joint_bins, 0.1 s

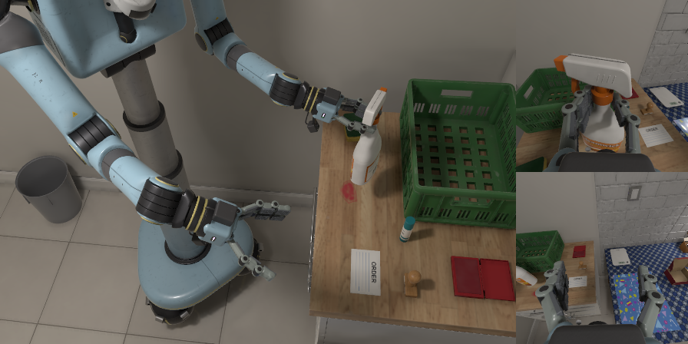R joints 34 -8 81 34 -62 -40, 691 -43 427, 69 60 -41, 65 -76 -1, 104. L joints -5 3 105 -53 -42 56, 524 382 304, 81 54 -24, 55 -83 -3, 30. Torso joints 747. Camera 1039 -306 1243, -50 33 -80, 61 79 -5

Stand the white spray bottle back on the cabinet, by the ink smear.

128 128 128 128 128 128 255 127 129 117 115 128 147 54 128
